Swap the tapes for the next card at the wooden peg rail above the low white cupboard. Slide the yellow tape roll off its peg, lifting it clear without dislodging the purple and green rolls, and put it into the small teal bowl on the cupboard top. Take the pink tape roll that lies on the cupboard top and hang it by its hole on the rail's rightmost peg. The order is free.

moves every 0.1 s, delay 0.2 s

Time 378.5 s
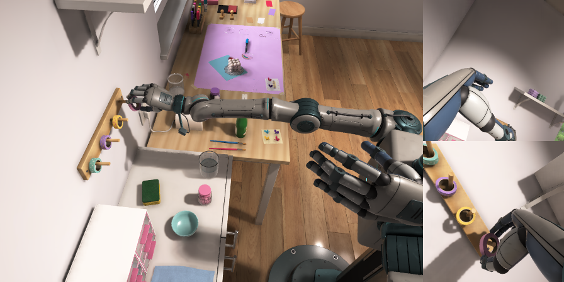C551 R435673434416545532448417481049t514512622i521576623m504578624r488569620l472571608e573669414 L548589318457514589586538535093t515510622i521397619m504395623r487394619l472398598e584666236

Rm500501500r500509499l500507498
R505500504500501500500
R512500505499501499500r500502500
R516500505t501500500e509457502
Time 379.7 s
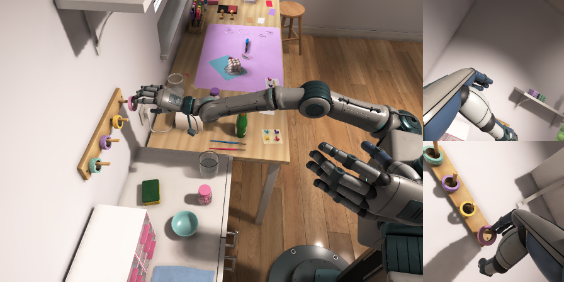C551 R442678436417545532447417482066t515507622i521588623m504588623r488589620l472589604e576653414 L548589318457514589586538535093t515510622i521397619m504395623r487394619l472398598e585666236

R489501500
R493501500
hold
hold
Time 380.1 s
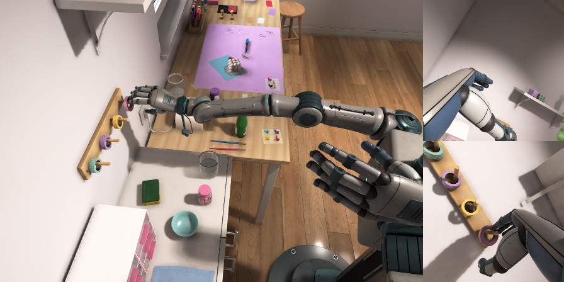C551 R437679437417546532447417482066t515507622i521588623m504588623r488589620l472589604e573665415 L548589318457514589586538535093t515510622i521397619m504395623r487394619l472398598e585666236

hold
R501500500 L499501501
R507498500 L496505506499502501500
R516496500 L493509512498503501500
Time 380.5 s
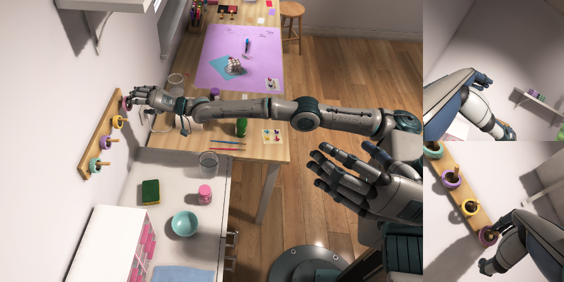C551 R436679437417546532447417482066t515507622i521588623m504588623r488589620l472589604e573668415 L548589318457514589586538535093t515510622i521397619m504395623r487394619l472398598e585666236

R527494501 L488515520497505502500
R535493502500501500500 L483522528495507503500
R538493513500503500500 L479527535494509503500
R537494526500505499500 L477530538494510503500
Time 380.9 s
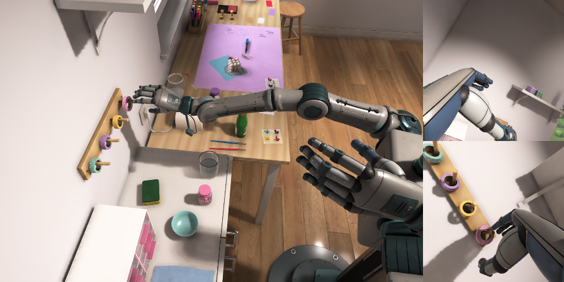C551 R442677437417545532448417482066t515507622i521588623m504588623r488589620l472589604e576651414 L545593323461516591586540530093t515510622i521397619m504395623r487394619l472398598e585667236

R535496537500507499500 L476530539494510504500
R533496543500508500500 L477530539493509504500
R531496544500508500500 L477530539493509504500
R531496543500507499500 L477529539494510503500
